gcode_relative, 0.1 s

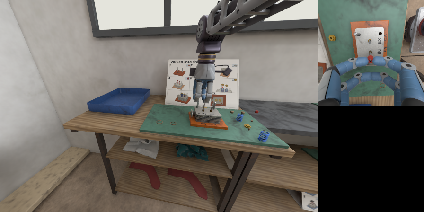R 754 114 101, 0 0 -100, -100 1 0, 8, tips 18 -12 130, 18 11 131, -18 5 129, -18 -6 129. Base. Camera 314 207 261, 90 17 -40, 18 -98 0

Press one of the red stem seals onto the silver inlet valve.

G91 G1 X0.2 Y-0.3 Z-2.2 A0.0 B0.0 C0.0 S0.0
